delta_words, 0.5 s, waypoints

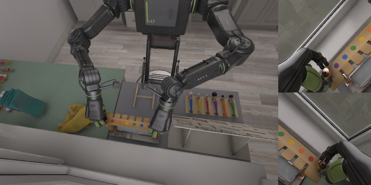R -221 656 233, 0 100 0, -5 0 -100, 20, tips 14 29 124, 24 64 126, 6 63 125, -9 40 60, -21 39 54. L 24 658 188, 0 100 0, 42 0 91, 32, tips 15 -23 124, 24 -70 126, 6 -71 125, -10 -40 64, -22 -39 57. Base. Camera 871, -7 87 49, 100 8 0

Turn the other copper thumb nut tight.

R near 1 cw 51 close 16t503515496i499491497m500496498r499501496l500501498 L up 1 near 1 ccw 50t500499500i500500500m500500500r500500501l501500502 B500500500
